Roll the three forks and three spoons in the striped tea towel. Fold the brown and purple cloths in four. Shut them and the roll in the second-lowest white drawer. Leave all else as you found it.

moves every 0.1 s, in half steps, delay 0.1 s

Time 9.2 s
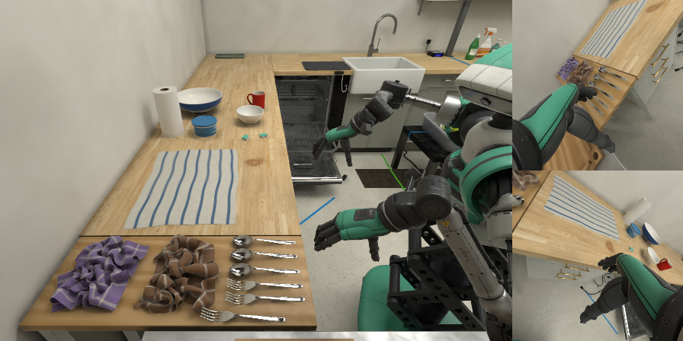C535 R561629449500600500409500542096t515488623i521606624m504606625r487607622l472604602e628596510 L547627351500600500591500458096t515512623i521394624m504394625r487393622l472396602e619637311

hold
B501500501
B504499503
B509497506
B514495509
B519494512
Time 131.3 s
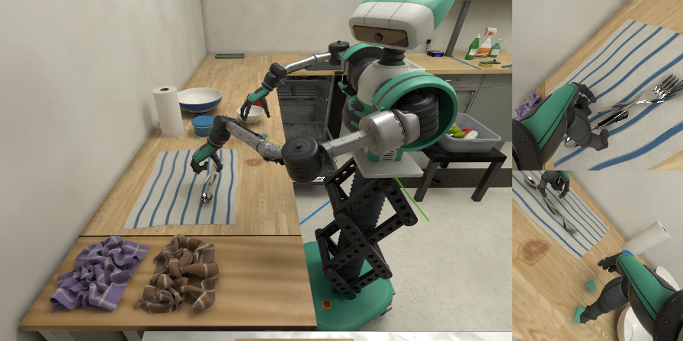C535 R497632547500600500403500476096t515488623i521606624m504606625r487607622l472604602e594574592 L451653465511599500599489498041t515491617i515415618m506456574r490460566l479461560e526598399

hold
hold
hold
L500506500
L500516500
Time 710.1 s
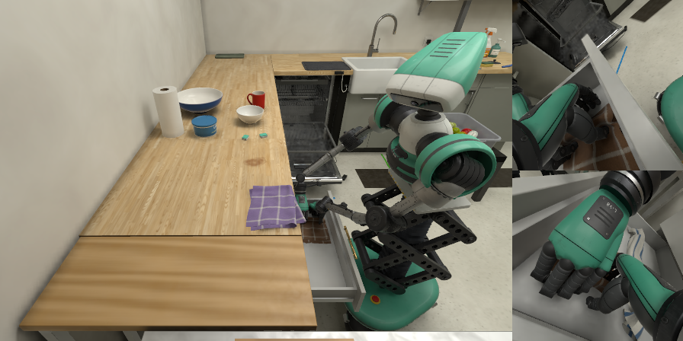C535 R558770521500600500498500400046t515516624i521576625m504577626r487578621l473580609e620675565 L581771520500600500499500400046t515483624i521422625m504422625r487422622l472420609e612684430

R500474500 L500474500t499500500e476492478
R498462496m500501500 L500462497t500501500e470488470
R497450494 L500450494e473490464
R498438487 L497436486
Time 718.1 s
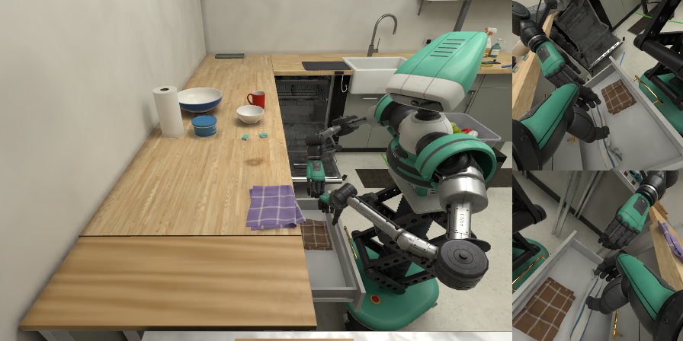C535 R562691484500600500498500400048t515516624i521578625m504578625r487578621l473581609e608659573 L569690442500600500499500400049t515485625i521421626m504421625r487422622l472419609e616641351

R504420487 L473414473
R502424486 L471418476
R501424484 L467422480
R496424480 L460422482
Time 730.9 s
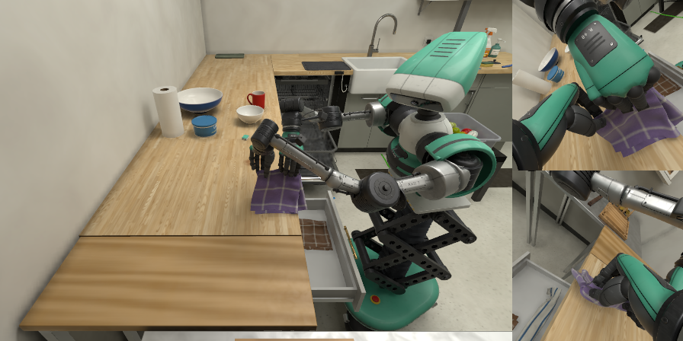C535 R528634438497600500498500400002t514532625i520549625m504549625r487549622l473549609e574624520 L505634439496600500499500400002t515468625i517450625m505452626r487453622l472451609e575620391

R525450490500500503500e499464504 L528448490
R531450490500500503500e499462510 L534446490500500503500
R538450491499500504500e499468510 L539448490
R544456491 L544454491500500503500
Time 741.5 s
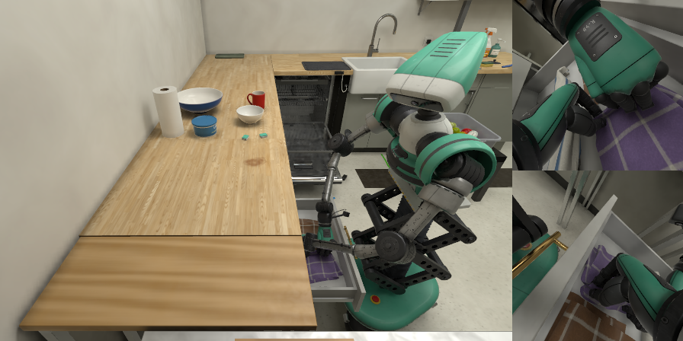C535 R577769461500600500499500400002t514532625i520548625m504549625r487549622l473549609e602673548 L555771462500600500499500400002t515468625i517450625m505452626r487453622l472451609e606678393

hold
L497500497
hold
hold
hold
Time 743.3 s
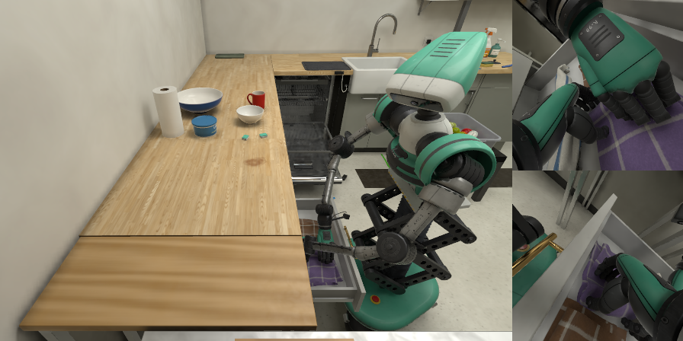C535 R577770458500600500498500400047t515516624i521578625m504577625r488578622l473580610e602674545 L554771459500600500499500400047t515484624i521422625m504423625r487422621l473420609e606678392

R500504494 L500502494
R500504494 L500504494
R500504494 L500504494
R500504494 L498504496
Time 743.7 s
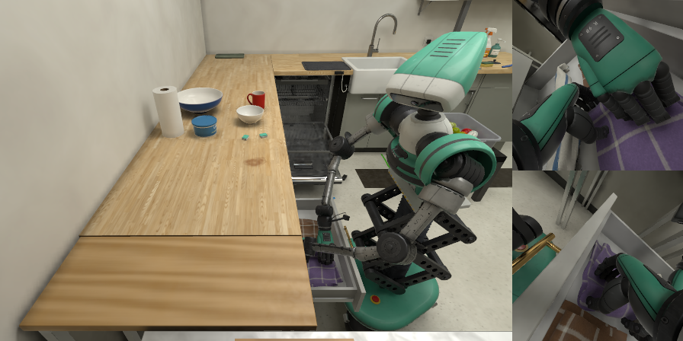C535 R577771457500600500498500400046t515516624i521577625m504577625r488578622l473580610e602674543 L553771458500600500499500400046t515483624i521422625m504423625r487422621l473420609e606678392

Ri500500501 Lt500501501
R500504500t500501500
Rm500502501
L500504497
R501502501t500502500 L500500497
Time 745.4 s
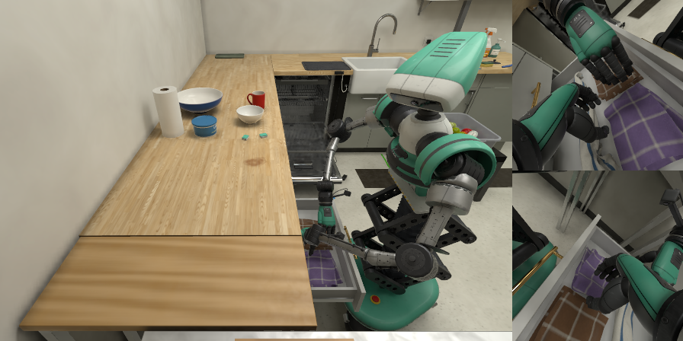C535 R577743472499600499498499400046t515516624i521578626m504577626r488578622l473580610e603660567 L555743448499600500499500400046t515484625i521423625m504423625r487422621l473420609e610667371

R500476533
L501496496
R500502500
hold
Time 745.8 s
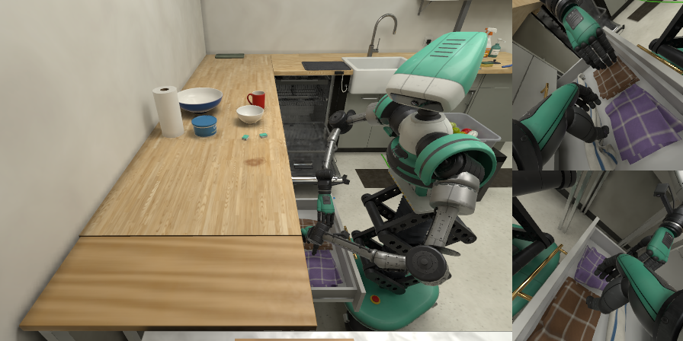C535 R577736480500600499498499400046t515516624i521578626m504577626r488578622l473580610e606654574 L556737443500600500499500400046t515484625i521423625m504423625r487422621l473420609e612664366

hold
R502496513500508500500 L501508499e496496499
R503492527497516500500 L501518496
R503490544494524500500 L500526492
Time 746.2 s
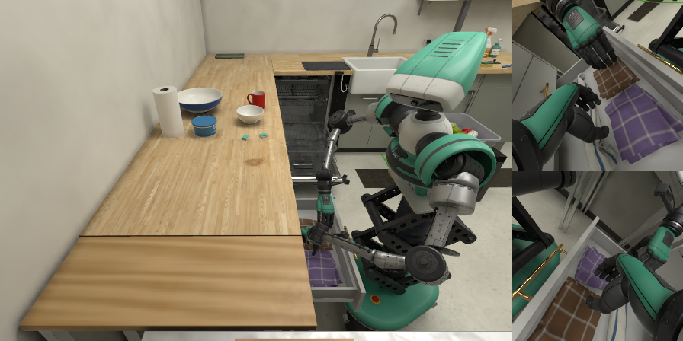C535 R577736481500600500496500400046t515516624i521578626m504577626r488578622l473580610e606654575 L556737443500600500499500400046t515484625i521423625m504423625r487422621l473420609e612663366

R504488552493532502500 L501534493
R505486556493536502500 L500536492
R508488556493536502500 L500536492
R508490556493536502500 L501534490
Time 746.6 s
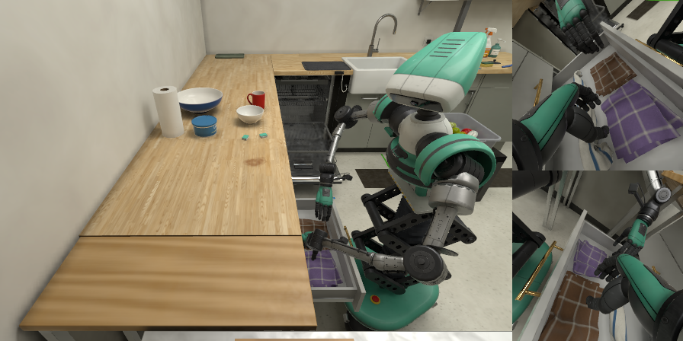C535 R578734491499600495475495403046t515516624i521578626m504577626r488578622l473580610e616650584 L556744441500600500499500400046t515484625i521423625m504423625r487422621l473420609e612665367

R509490555493536502500 L502534491
R511490553494536503500 L501532493
R512492552496536504500 L500530494
R515494552495536506500 L501528493
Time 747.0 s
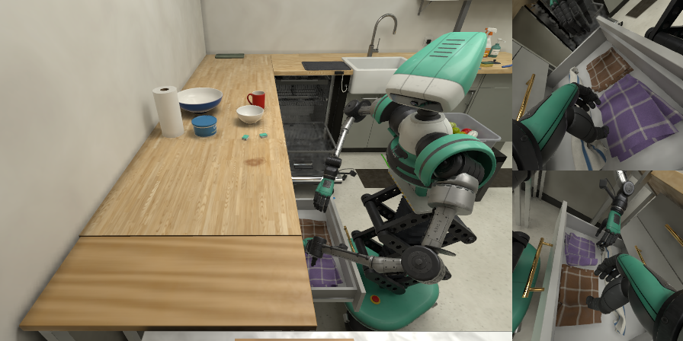C535 R580731503495599491451490413046t515516624i521578626m504577626r488578622l473580610e630645592 L556751440500600500499500400046t515484625i521423625m504423625r487422621l473420609e612668370

R518494552495536506500 L501528493
R521494552495536506500 L500526494
R522494550495536506500 L500526494500500500500
R525496547495536506500 L501524496
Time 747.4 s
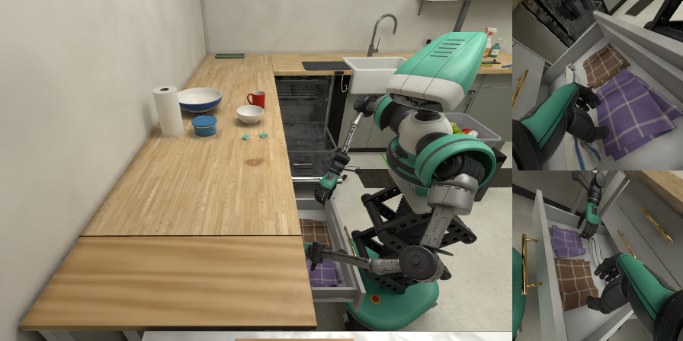C535 R583730513489599489432484429046t515516624i521578626m504577626r488578622l473580610e643640596 L556757438500600500499500400046t515484625i521423625m504423625r487422621l473420609e613670372

R527498544495536506500 L501524496
R527498541493536507500 L501522496
R528498537495536509500 L500522497
R530500533496536510500 L499520499
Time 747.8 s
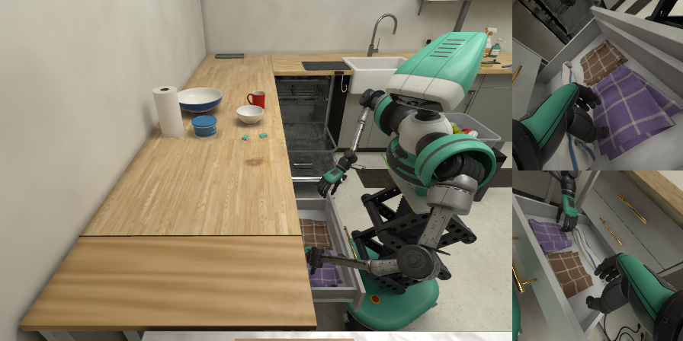C535 R588729523482598489417478449046t515516624i521578626m504577626r488578622l473580610e648633598 L556762437500600500499500400046t515484625i521423625m504423625r487422621l473420609e613672374

R534502531496534513500 L500518497
R538502527496534513500 L501516499
R542502525496534513500 L501516499
R543504524498534511500 L499516499
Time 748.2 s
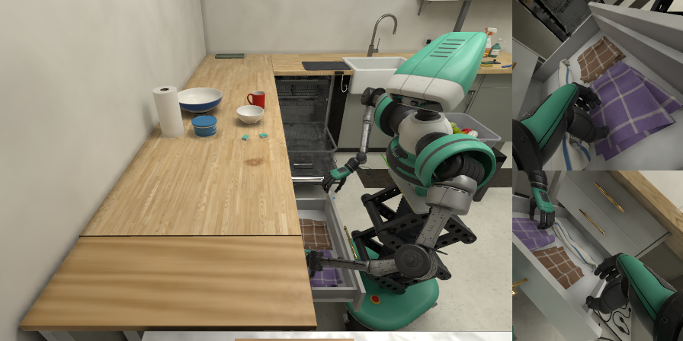C535 R595729529471595491409469471046t515516624i521578626m504577626r488578622l473580610e650631598 L556766437500600500499500400046t515484625i521423625m504423625r487422621l473420609e613673377

R545506522498534511500 L499514499
R537506515499528510500 L500510500
R529506510500520508500 L500508500
R516504506
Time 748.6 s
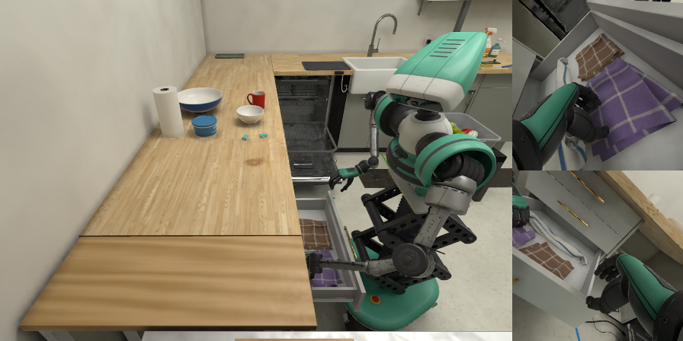C535 R603730534461592497408461494046t515516624i521578626m504577626r488578622l473580610e655635597 L556770437500600500499500400046t515484625i521423625m504423625r487422621l473420609e612675379

R506500503500504500500
R500500500
hold
hold
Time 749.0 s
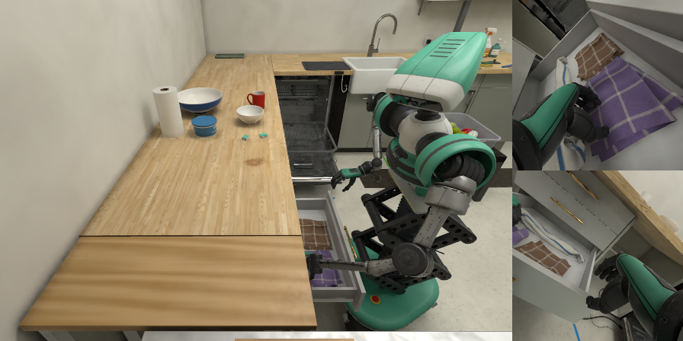C535 R605730535460592499408460498046t515516624i521578626m504577626r488578622l473580610e656637596 L556770437500600500499500400046t515484625i521423625m504423625r487422621l473420609e612675379

hold
L500502500
L500504500
hold
L501502499
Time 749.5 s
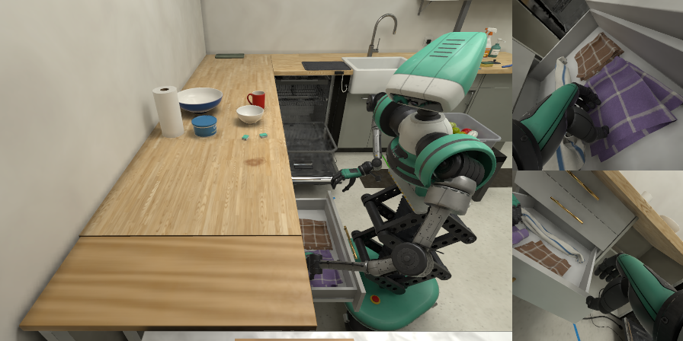C535 R605730534460592499408460498046t515516624i521578626m504577626r488578622l473580610e656637596 L556771437500600500499500400046t515484625i521423625m504423625r487422621l473420609e612675379

L501504499
L500504497
L500504494
L501504490m500500501
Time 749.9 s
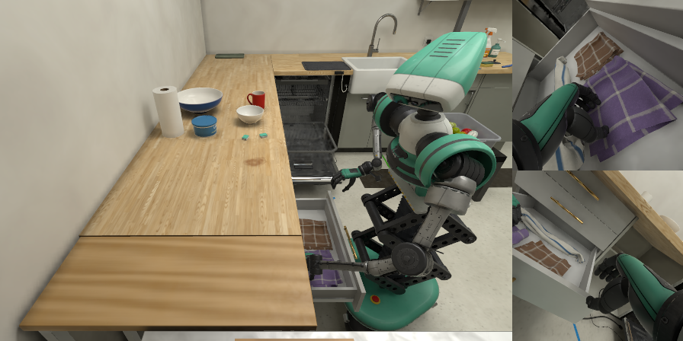C535 R605730535460592499408460498046t515516624i521578626m504577626r488578622l473580610e656637596 L556771436500600500499500400046t515483625i521422625m504422625r487422621l473420609e612675380

L501502487
L502502486
L501504484t500501500
L501504484
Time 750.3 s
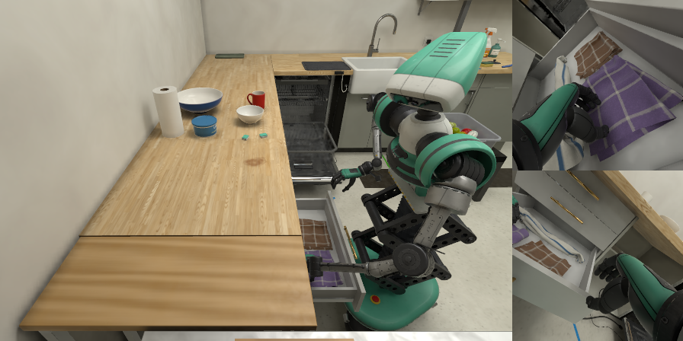C535 R605730535460592499408460498046t515516624i521578626m504577626r488578622l473580610e656637596 L556771434500600500499500400046t515483625i521422625m504422626r487422621l473420609e613675379

L502502486t500502500
L502504486m501501500
L502504489
L501502493
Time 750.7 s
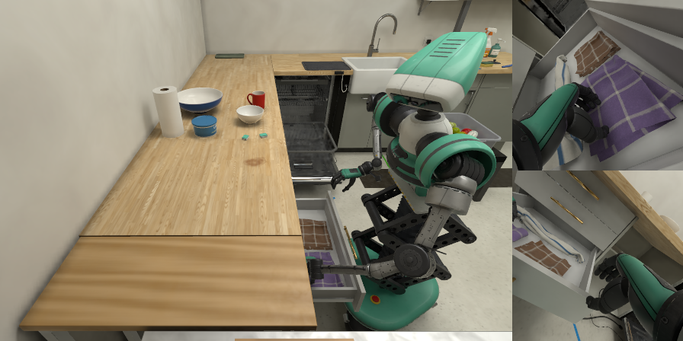C535 R605730535460592499408460498046t515516624i521578626m504577626r488578622l473580610e656637596 L556771432500600500499500400046t515484624i521422625m504422625r487422621l473420609e613675378

L503502494m500501500
hold
hold
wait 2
R517506502500502506500 L501492499m499501500
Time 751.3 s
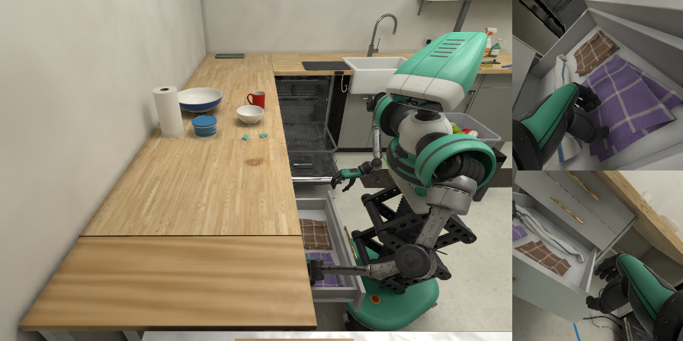C535 R605730535460592499408460498046t515516624i521578626m504577626r488578622l473580610e656637596 L556771431500600500499500400046t515484624i521423625m504423625r487422621l473420609e613675378

R536514503500504508500 L501480499
R545524501500506511500 L501460501500498500500
R544532500500504511500 L500444503500496500500t500499500m500499500
R537538498499502510500 L502432504501494499500
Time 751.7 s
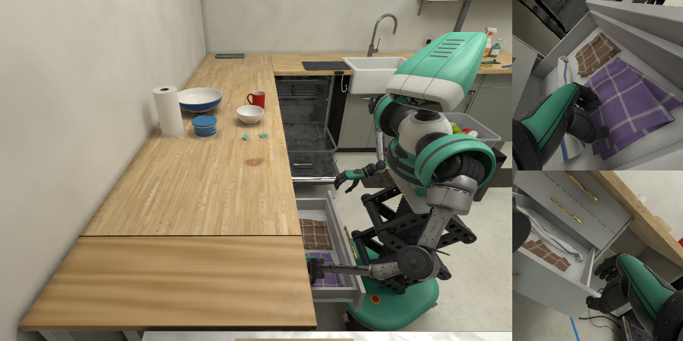C535 R610733535455589500411455500046t515516624i521578626m504577626r488578622l473580610e660641594 L556767431500600500499500400047t515485624i521423625m504424625r487422621l473420609e614673374

R528540499500502506500 L502424504501492499500
R514540499502502504500 L504422504500488500500
R507540498500500503500 L506424503500486500500
R503540500 L510424501501480499500
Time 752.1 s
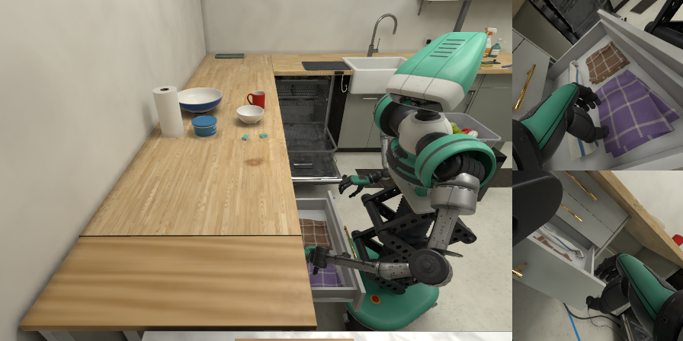C535 R616741535450587501413450501046t515516624i521578626m504577626r488578622l473580610e666648590 L556752431500600500505500400046t515484624i521423625m504423625r487422621l473420609e617667366

R503538500e502526486 L513424498501476499500e518454457
R500536500 L518426498500474500500
R500536500 L521426498500474500500
R501536499 L522428496500472500500
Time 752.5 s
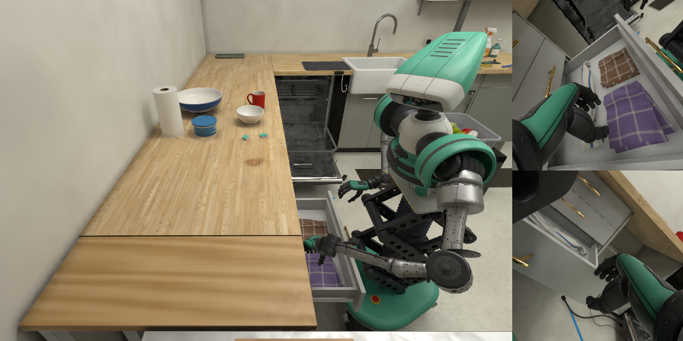C535 R616749535450586501414450501046t515516624i521578626m504577626r488578622l473580610e668654587 L559736431500600500522500402046t515484624i521423625m504423625r487422621l473420609e621657357

R500534500 L524430495501472499500
R499532501 L522432493501470499500
R497530500 L522434493499470499500
R496528499 L524438492499468499500
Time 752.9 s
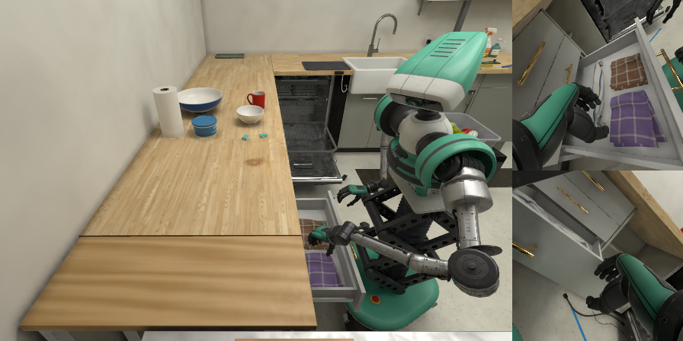C535 R616757535450586501414450501046t515516624i521578626m504577626r488578622l473580610e669659583 L564721430500600500541501409046t515484624i521423625m504423625r487422621l473420609e627647349

R496526499 L522440491501468499500
R496520499 L518452492501474499500
R497514500 L514466494500482500500
L508484497500490500500
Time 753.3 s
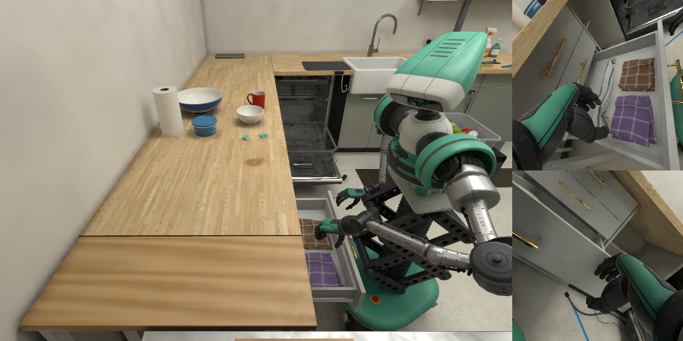C535 R616762535450586501414450501046t515516624i521578626m504577626r488578622l473580610e669663580 L568709428500600500560500420046t515484624i521423625m504423625r487422621l473420609e631636345

hold
R500500500
hold
L500498500
R494502500
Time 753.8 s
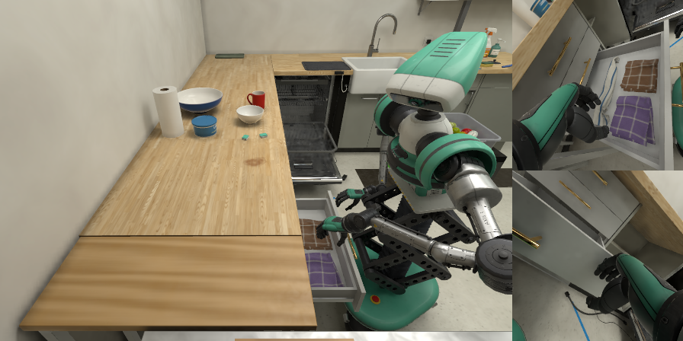C535 R615763535450587501413450501046t515516624i521578626m504577626r488578622l473580610e669664580 L569707428500600500563500423046t515484624i521423625m504423625r487422621l473420609e632634344

R489502500
R486504501
R486504501
R486504501
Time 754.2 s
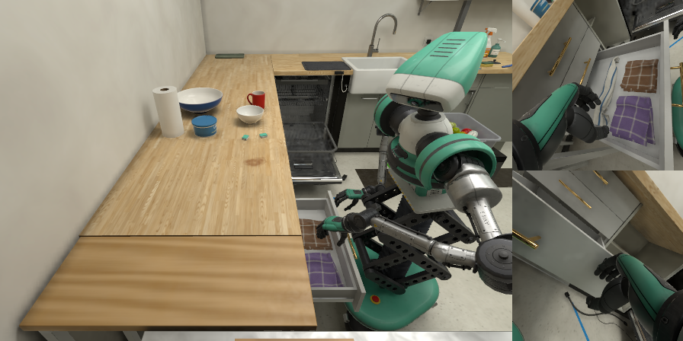C535 R613764535450587501413450501046t515516624i521578626m504577626r488578622l473580610e669664579 L569706428500600500563500422046t515484624i521423625m504423625r487422621l473420609e632634344

R487502499
R489500500
R489500500
R486500501
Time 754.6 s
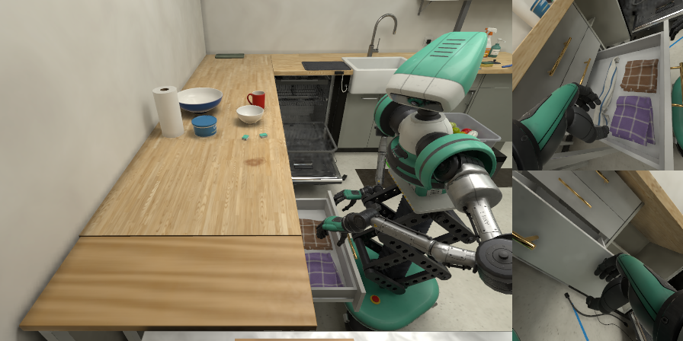C535 R611764535450587501413450501046t515516624i521578626m504577626r488578622l473580610e668665579 L569706428500600500563500422046t515484624i521423625m504423625r487422621l473420609e632634344

R483500501m500502500
R479500499m500504500
R477500501m500505500
R476500500m500506500
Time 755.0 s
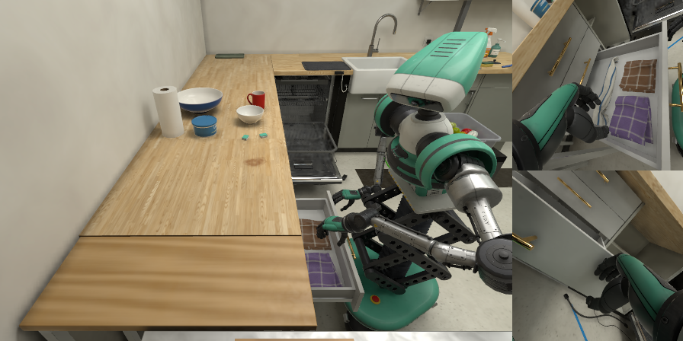C535 R608764535450586501414450501044t515516624i521578626m504574625r488578622l473580610e667665579 L569706428500600500563500422046t515484624i521423625m504423625r487422621l473420609e632634344

R473500500m500506501
R470500500m500507501
R467498500
R467498500m500507501
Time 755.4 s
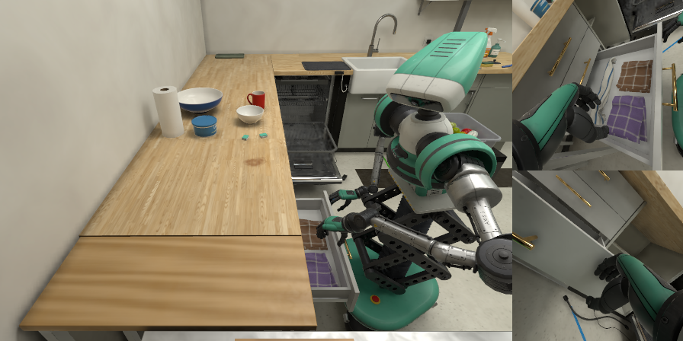C535 R604765535450587501413450501045t515516624i521578626m504575625r488578622l473580610e666666579 L569706428500600500563500422046t515484624i521423625m504423625r487422621l473420609e632634344

R467498500
R467498500
R470498500m500507501
R476498500
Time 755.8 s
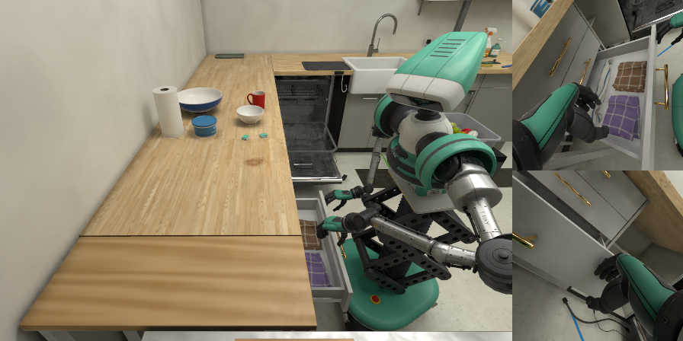C535 R598765535450587501413450501046t515516624i521578626m504576625r488578622l473580610e664667579 L569706428500600500563500422046t515484624i521423625m504423625r487422621l473420609e632634344

R479498499
R482498499
R484498499
Rm499505501
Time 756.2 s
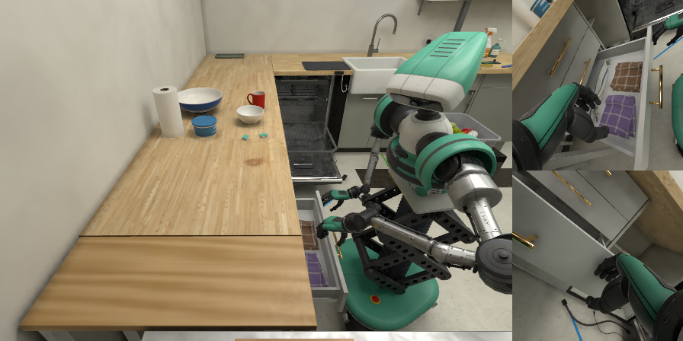C535 R594765535450587501413450501047t515516624i521578626m504578625r488578622l473580610e663667578 L569706428500600500563500422046t515484624i521423625m504423625r487422621l473420609e632634344

hold
R497498500
Rm500504500
hold
R493498502m500503500
R487498502
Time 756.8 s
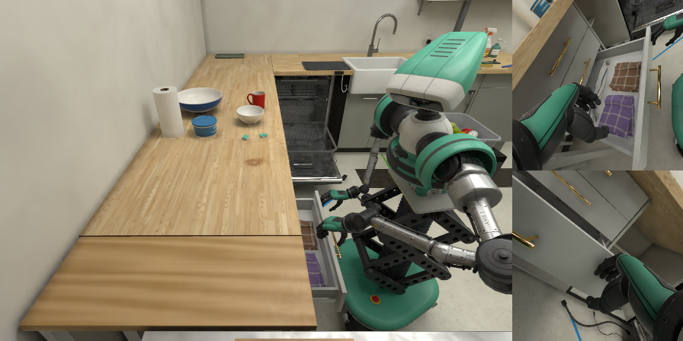C535 R593765535450587501413450501047t515516624i521578626m504578625r488578622l473580610e663668578 L569706428500600500563500422046t515484624i521423625m504423625r487422621l473420609e632634344

R479500499
R472500501
R463500502
R458500502
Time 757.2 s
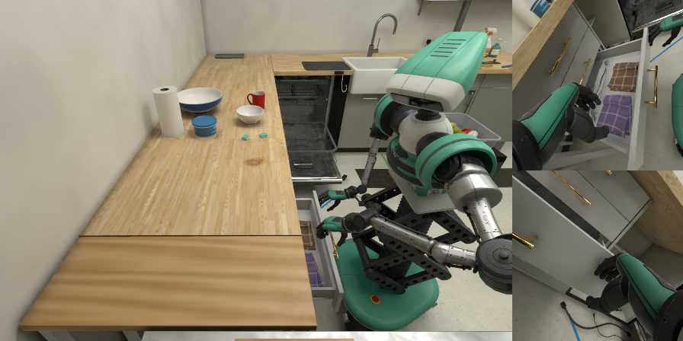C535 R589764535450586501414450501046t515516624i521578626m504577625r488578622l473580610e662668578 L569706428500600500563500422046t515484624i521423625m504423625r487422621l473420609e632634344

R450500501
R446500502m500504501
R442500501
R439500501
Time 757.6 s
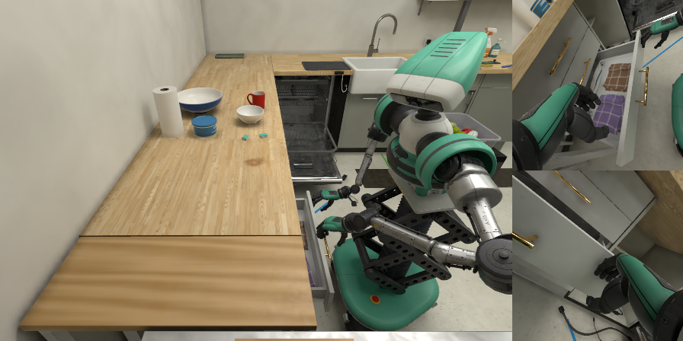C535 R579764535450586501414450501047t515516624i521578626m504578625r488578622l473580610e659670577 L569706428500600500563500422046t515484624i521423625m504423625r487422621l473420609e632634344

R439500501
R439500501
R439500501
R439500501500498500500m500503500
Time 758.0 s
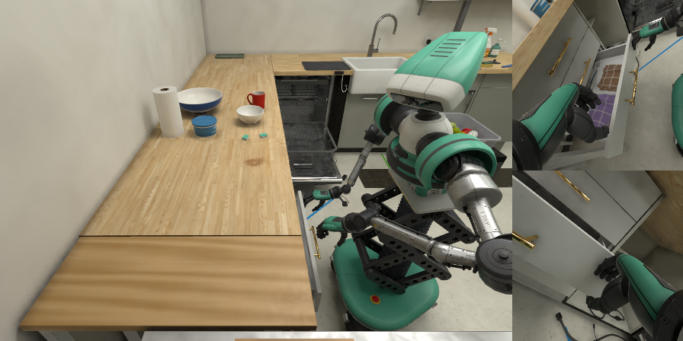C535 R567765535450586501414450502047t515516624i521578626m504578626r488578622l473580610e655673575 L569706428500600500563500422046t515484624i521423625m504423625r487422621l473420609e632634344

R438498500
R436498501e466512490
R438500503e464512489
R439500501
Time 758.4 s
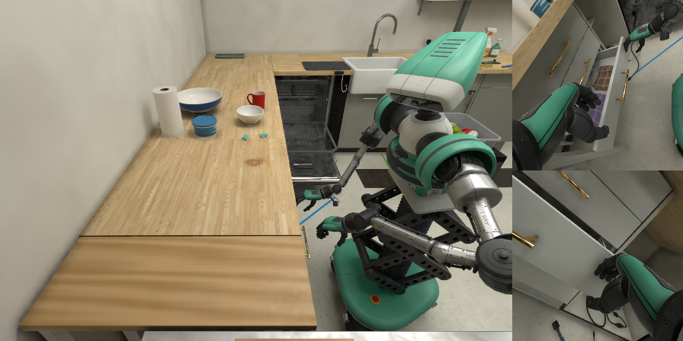C535 R555764536449586500414449501046t515516624i521578626m504577625r488578622l473580610e649676572 L569707428500600500563500422046t515484624i521423625m504423625r487422621l473420609e632634344

R439500501
R439500501
R439500501
R439498501
